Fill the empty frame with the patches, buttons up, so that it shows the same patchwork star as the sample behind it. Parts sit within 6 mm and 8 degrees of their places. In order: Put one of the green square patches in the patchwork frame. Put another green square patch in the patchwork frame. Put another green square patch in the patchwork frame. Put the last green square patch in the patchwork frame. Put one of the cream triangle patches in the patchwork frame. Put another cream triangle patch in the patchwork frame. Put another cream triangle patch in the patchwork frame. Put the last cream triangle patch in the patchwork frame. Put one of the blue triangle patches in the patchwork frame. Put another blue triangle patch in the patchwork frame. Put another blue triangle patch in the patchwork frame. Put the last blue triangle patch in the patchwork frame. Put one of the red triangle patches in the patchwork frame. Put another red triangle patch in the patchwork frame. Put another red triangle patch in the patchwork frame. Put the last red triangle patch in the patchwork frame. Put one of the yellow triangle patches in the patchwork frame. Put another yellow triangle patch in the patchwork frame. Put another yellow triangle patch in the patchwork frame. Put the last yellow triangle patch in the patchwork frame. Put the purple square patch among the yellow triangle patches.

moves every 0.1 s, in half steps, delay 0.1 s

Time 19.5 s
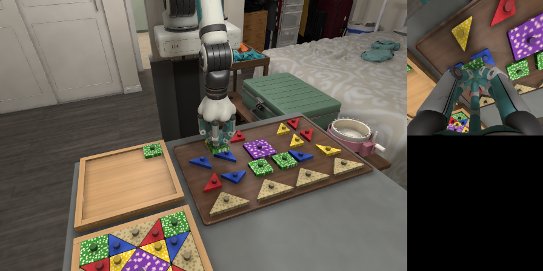C536 R500612397501600500545500411010t500488646i512496647m508511647r492511646l489497647e487467455

R401498420
R403502421
R407506423
R418510435
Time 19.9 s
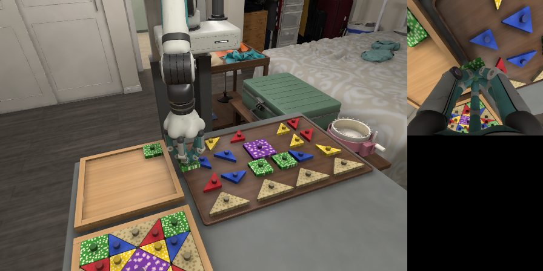C536 R479612379501600500545500411010t500488646i512496647m508511647r492511646l489497647e476476447

R434512450
R459510469
R481508483
hold
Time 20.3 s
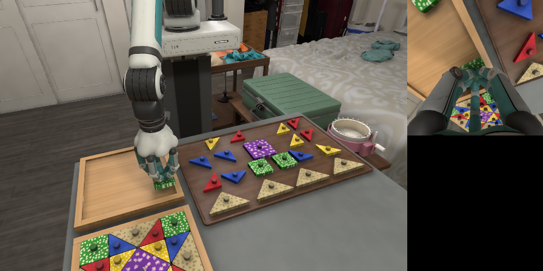C536 R466615369500600500545500411010t500488646i512496647m508511647r492511646l489497647e471482442

R498500500i492502495m495492495r505494496l508502495
R500498502
hold
hold
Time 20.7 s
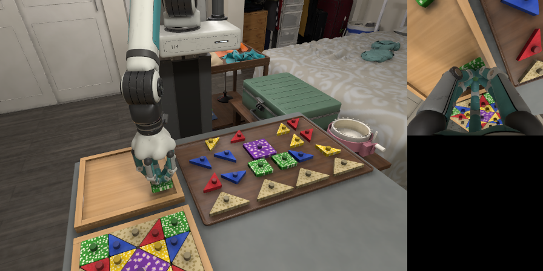C536 R466616368500600500545500411010t500488646i512496646m508511647r492511646l488497647e471482442

hold
R502498502
hold
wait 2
R500506502500502500500
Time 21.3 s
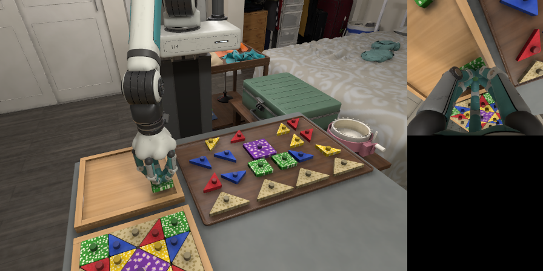C536 R466616368500600500545500411010t500488646i513496646m508510647r492511646l488496647e471482442

R500514502
R500520502
R500522502
R502520500
